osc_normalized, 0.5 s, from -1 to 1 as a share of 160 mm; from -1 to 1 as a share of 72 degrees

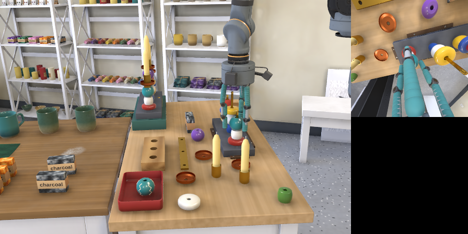R 522 67 94, -1 0 -100, 98 -18 -1, 60. Base. Camera -155 914 519, 71 -61 -35, -66 -75 -3

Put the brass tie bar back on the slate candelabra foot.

[0.013, 0.014, 0.262, 0.000, 0.000, 0.000, 0.06, 0.000, 0.000, 0.000]
